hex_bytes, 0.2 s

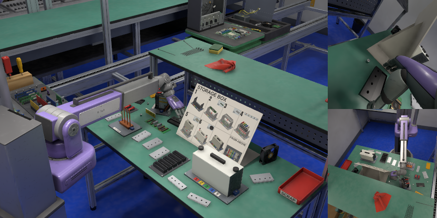R 80 1128 1775, -5 100 -5, 74 0 -67, 93, tips 15 -12 121, 21 106 118, 4 107 122, -13 108 118, -28 104 96. Base. Camera 1165, 0 52 86, 100 0 0

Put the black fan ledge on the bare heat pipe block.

8287FD87F7F9811800000800800800800800800800800800800800800800800800800800800
